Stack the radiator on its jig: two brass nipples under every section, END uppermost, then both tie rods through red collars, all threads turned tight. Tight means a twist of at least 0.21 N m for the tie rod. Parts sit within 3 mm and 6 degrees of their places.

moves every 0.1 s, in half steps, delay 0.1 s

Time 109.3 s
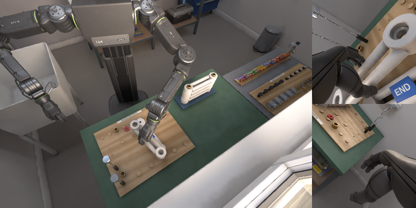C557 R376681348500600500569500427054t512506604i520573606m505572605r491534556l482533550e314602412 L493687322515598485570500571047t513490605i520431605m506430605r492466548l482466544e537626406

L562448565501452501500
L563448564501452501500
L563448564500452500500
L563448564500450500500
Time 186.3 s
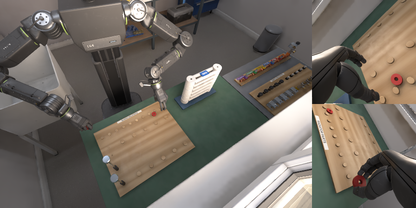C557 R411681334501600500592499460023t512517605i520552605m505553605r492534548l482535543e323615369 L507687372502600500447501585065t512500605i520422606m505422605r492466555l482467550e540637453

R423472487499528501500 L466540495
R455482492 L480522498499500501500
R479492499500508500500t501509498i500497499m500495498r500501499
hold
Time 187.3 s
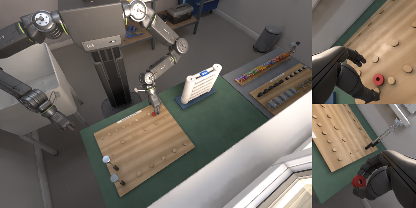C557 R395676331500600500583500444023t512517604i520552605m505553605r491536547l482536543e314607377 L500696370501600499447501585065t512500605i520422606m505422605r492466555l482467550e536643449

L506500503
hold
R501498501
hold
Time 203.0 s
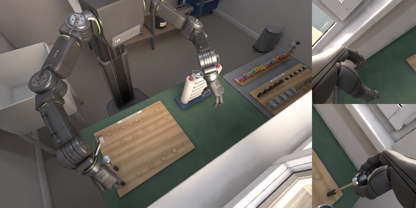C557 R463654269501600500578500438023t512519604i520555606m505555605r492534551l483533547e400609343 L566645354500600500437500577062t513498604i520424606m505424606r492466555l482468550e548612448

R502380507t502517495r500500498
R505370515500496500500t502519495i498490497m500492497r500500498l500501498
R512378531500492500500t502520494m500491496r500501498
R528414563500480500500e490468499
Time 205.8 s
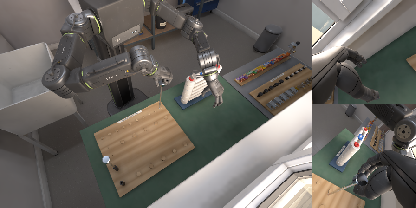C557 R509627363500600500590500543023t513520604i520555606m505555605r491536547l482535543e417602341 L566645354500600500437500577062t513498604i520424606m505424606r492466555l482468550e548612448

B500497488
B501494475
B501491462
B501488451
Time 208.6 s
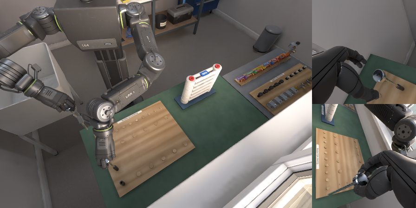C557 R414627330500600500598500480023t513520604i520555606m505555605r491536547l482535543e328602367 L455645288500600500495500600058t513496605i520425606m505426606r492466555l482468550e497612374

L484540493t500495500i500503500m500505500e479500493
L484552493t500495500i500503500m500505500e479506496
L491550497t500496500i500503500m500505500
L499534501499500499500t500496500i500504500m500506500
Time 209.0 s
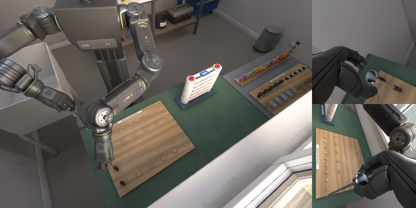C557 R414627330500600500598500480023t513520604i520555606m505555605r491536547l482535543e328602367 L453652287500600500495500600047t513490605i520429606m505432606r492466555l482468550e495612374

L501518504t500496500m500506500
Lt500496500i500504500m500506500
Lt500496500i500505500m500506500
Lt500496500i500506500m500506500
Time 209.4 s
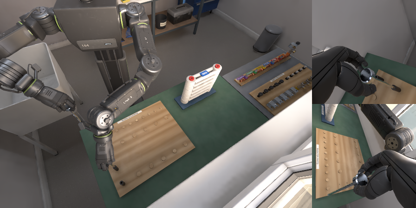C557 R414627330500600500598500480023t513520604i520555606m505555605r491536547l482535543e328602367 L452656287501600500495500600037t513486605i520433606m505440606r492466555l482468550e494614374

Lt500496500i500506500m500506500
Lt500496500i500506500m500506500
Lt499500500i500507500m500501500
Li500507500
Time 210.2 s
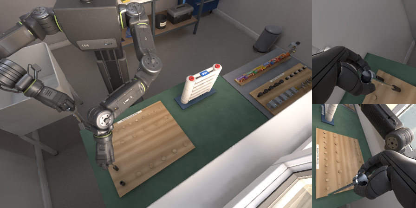C557 R414627330500600500598500480023t513520604i520555606m505555605r491536547l482535543e328602367 L452656287501600500495500600026t512484605i521447607m505445606r492466555l482468550e494614374

Rt501519495 L501494504t503478494i498509496m500510496
L501476504t502481496i499509497m500508497r500500497l501500498
L500450503t501485497i499507498m500507498l501500498
L500416503t501486497r500500498l501500498
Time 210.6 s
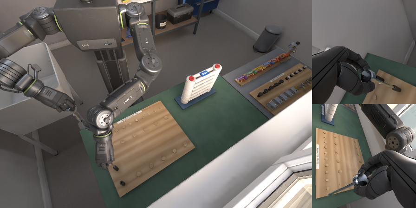C557 R414627330500600500598500480023t512520604i520555606m505555605r491536547l482535543e328602367 L452654287501600500495500600023t513482604i520446605m505446605r492466553l483467548e494614374

L501390504r500500498l500500498e504428490
L503374508t501484496i498508497m499508496r500500498l500500498e510410493
Re501500499 L506376520500498500500t502482495i498509497m499509496r500500498l500500498e517402497
L512406554500494500500t502480495i498510497m499510496r500500498e547414512
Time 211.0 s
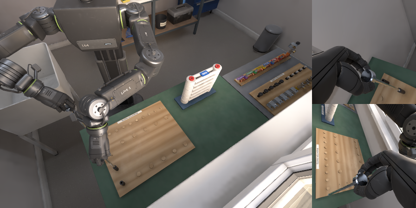C557 R414627330500600500598500480023t512520604i520555606m505555605r491536547l482535543e328602367 L453636287501600500495500600023t513482605i520446605m505446605r492467550l482467545e495604372

Re504502499 L520442589501488501500r500499498l500499499e574422530
L528474615501484501500l500499499e591428544
L532492628501482501500e583424549
L531498632504482501500e576422557
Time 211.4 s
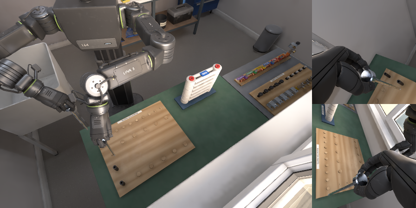C557 R414627330500600500598500480023t512520604i520555606m505555605r491536547l482535543e328601367 L455626301501600499489501599023t513482605i520446606m504447605r492466548l482466544e507590376

L531500632504482501500e560416558
L528500632504482501500t501480495r500499499l500499499e549412561
L528498627503482500500e538414562
L525498610503484500500e526428553
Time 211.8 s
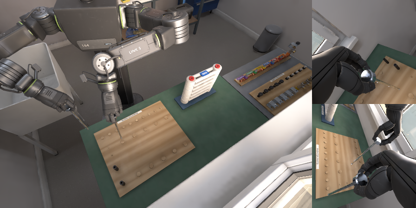C557 R414627330500600500598500480023t512520604i520555606m505555605r491536547l482535543e328602367 L460626322500600499479501598023t513482605i520446606m504447605r492465548l482466543e519576387

L520500586503488500500e516446541
L511500552503492500500t500480495r499499499e508466524
Le502484510
Rt503520494m499490496
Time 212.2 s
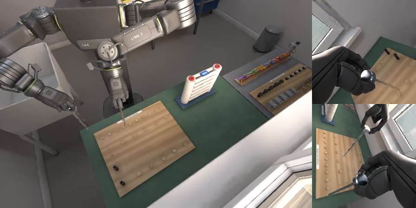C557 R414627330500600500598500480023t512520604i520555606m505555605r491536547l482535543e328602367 L464626336500600499472501596023t513482605i520446606m504446605r491464547l482465543e522565395

hold
hold
hold
hold
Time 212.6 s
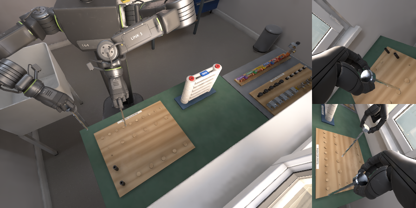C557 R414627330500600500598500480023t512520604i520555606m504555605r491536547l482535543e328602367 L464626336500600500472500596023t512482605i520446606m504446605r491464547l482465543e522565395

hold
L499498504
L497498503
hold
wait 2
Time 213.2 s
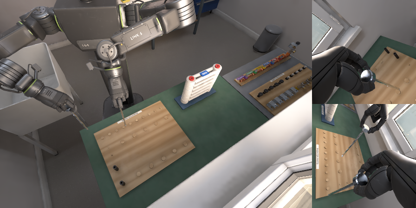C557 R414627330500600500598500480023t512520604i520555606m504555605r491536547l482535543e328602367 L463626336500600500472500596023t512482605i520446606m504446605r491464547l482465543e522564395

hold
R500490503e501492499 L500492503e500494500
R500478503e501480499 L500478503e500480500
R500462503e501464499 L500462503e500464500
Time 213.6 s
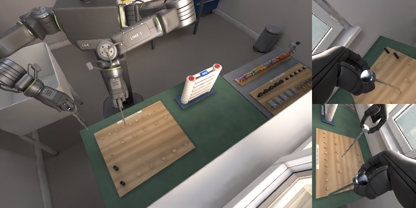C557 R414626330500600500598500480023t512520604i520555606m504555605r491536547l482535543e328602367 L463626336500600500472500596023t512482605i520446606m504446605r491464547l482465543e522564395

R500446503e503452497 L501446504e501452501
R500436503e503446497 L501436504e501446501
R500436503e504444499 L500436503e501444501
R501440504e503446497 L500440503e500446500
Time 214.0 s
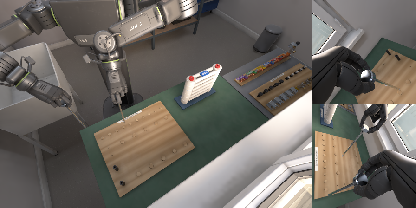C557 R414617329500600500598500480023t512520604i520555606m504555605r491536547l482535543e328594366 L463617336500600500472500596023t512482605i520446606m504446605r491464547l482465543e522557395

R500446503e503448497 L500444503e499450499
R500450503e503452497 L500450503e500452497
R500446503e501450499 L500446503e500450497
R500444503e501446499 L500444503e499446499
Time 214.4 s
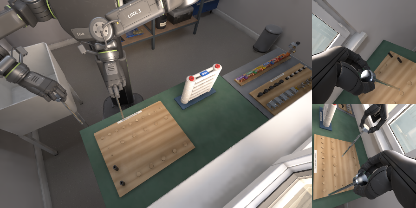C557 R414608329500600500598500480023t512520604i520555606m504555605r491536547l482535543e328585366 L463608336500600500472500596023t512482605i520446606m504446605r491464547l482465543e522548395

R501444504e501446499 L500444503e499448499
R500448503e501450499 L500448503e499450499
R500448503t501519494e503452497 L500450503e500452497
R500450503e501452499 L500450503e500450497
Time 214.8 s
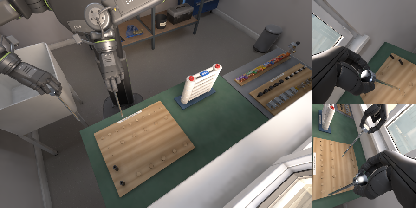C557 R414599330500600500598500480023t512520604i520555606m504555605r491536547l482535543e328576366 L463599336500600500472500596023t512482605i520446606m504446605r491464547l482465543e522539395

R500456503e501452499 L500456503e500452497
R499468504e500462500 L499468504e499462496
Lt500480494
R500492503
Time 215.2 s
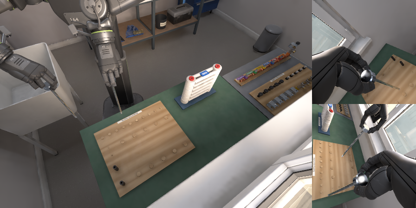C557 R414592330500600500598500480023t512520604i520555606m504555605r491536547l482535543e328568367 L463592336500600500472500596023t512482605i520446606m504446605r491464547l482465543e522531395

hold
L501496501
hold
hold
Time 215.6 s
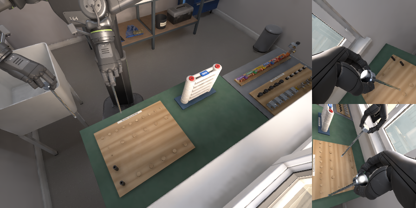C557 R414592329500600500598500480023t512520604i520555606m504555605r491536547l482535543e328567367 L463592336500600500472500596023t512481604i520446606m504446606r491464547l482465543e522530395

hold
B499503502
B497510505
B495519510
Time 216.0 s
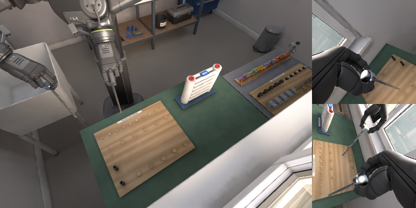C557 R415592330500600500598500481023t512520604i520555606m504555605r491536547l482535543e329567367 L464592336501600500471500596023t512481604i520446606m504446606r491464547l482465543e522530395

B493528514
L514498508500500503500 B491536519
R511496508 B488543523
B486550526
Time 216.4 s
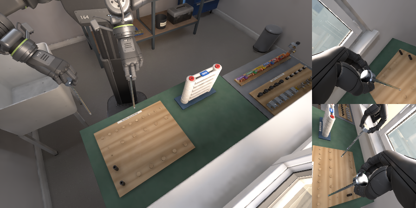C557 R433592335500600500599500485023t512520604i520555606m504555605r491536547l482535543e343567367 L482592344500600500467500594023t512481604i520446606m504446606r491464547l482465543e536530404

B485555528
B484559531
B482562533
B481565534
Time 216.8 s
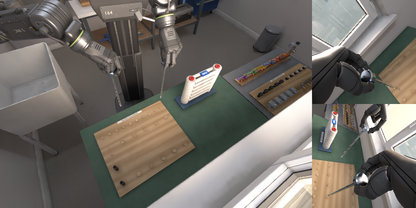C557 R466592347500600500600500494023t512520604i520555606m504555605r491536547l482535543e372567371 L514592360500600500459500591023t512481604i520446606m504446606r491464547l482465543e561530424

B481566535
B481566535
B482565534
Rt503519495i498489496m501490496 B482562533
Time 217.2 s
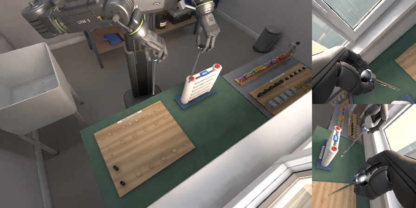C557 R504592366500600500600500505023t512520604i520555606m504555605r491536547l482535543e407567380 L551592384500600500450500586023t512481604i520446606m504446606r491464547l482465543e590530452

Lt502481495m501511495 B483558531
B485554529
B487549525
B489542522
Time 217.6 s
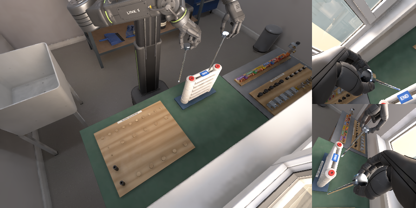C557 R536592385500600500599500514023t512519604i520555605m506555605r491536547l482535543e438567390 L580592407499600500442500581023t512482604i520446606m506446606r491464547l482465543e613530479

B490535518
B493527515
B495519510
B498510505
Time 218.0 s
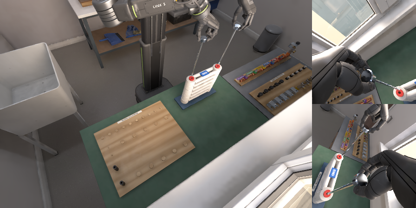C557 R553592397500600500598500519023t512519604i520555605m506555605r491536547l482535543e456567398 L596592421499600500438500578023t512482604i520446606m506446605r491464547l482465543e626530496

hold
hold
hold
hold
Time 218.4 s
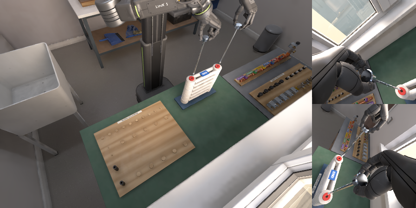C557 R553592397500600500598500519023t512519604i520555605m506555605r491536547l482535543e459567399 L596592422500600500438500578023t512482604i520446606m506446605r491464547l482465543e628530499

hold
hold
hold
hold
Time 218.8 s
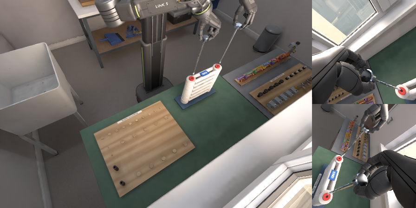C557 R554592398500600500598500519023t512519604i520555605m506555605r491536547l482535543e459567399 L596592422500600500437500578023t512482604i520446606m506446605r491464547l482465543e628530499

hold
R493504496t502521494i499490497m499491496 L491504497503500497500
R491506494497500500500 L487508496504500496500t502480495e483488478
R491506494 L489508497
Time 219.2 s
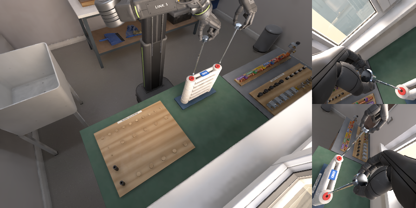C557 R553593397500600500598500519023t512519604i520555605m506555605r491536547l482535543e459567399 L596592422500600501437500578023t512482604i520446606m506446605r491464547l482465543e628530499

hold
hold
hold
hold
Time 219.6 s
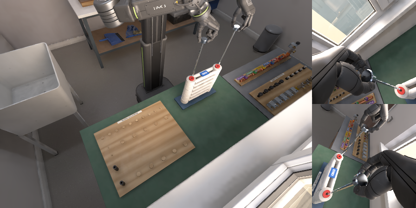C557 R552593396500600499598500519023t512519604i520555605m505555605r491536547l482535543e458568400 L595593421502600502437499578023t513482605i520446606m506447605r491464547l482465543e626528496

hold
hold
R497498503
hold
hold
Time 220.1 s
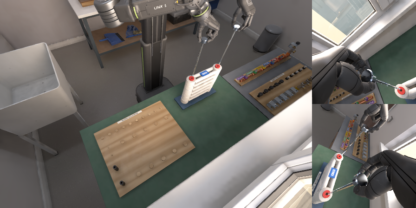C557 R552593396500600499598500519023t512519604i520555605m505555605r491536547l482535543e458568400 L595593421502600502437499578023t513482605i520446606m506447605r491464547l482465543e626528496

hold
hold
R499502504 L499502504e496496496
R499506507 L499506504e493492496
R499510507 L500508506e491488497
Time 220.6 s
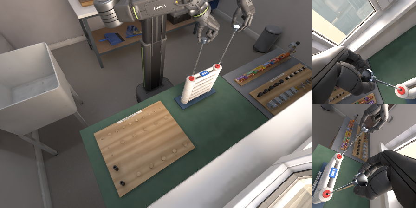C557 R552594396500600499598500519023t512519604i520555605m505555605r491536547l482535543e458568400 L595593421502600502437499578023t513482605i520446606m506447605r491464547l482465543e626528496

R499512507 L500510506e491488497
R499512507 L502508507
R500512506 L500510506
R500510506 L500510506
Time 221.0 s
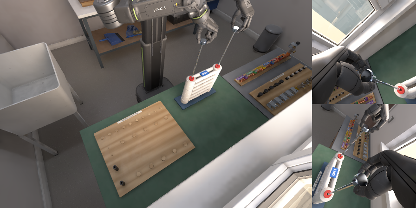C557 R552596397500600499598500519023t512519604i520555605m505555605r491536547l482535543e458569400 L595595422502600502438499578023t513482605i520446606m506447605r491464547l482465543e625526496

R500510503 L500510506
R499510504t503521494 L499510504
R497512503 L499510504t503479494i499509497m498510495
R499512504 L500510503
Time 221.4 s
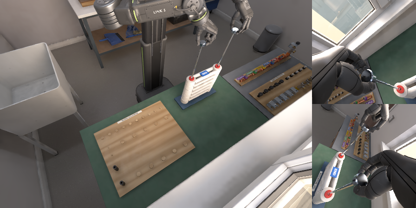C557 R552598397500600499598500519023t512519604i520555605m505555605r491536547l482535543e458570400 L595597422501600502438499578023t513482605i520446606m506447605r491464547l482465543e625527496

R500512503 L500508503
R500510503 L500508503
R500510503 L501510504t500480494
L501510504
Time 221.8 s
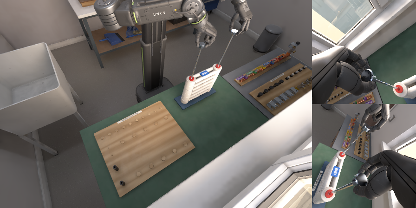C557 R552601397500600499598500519023t512519604i520555605m505555605r491536547l482535543e457571400 L595599422502600502438499578022t514482604i521446606m504447605r491464547l482465543e625528495

L500510503
hold
hold
hold
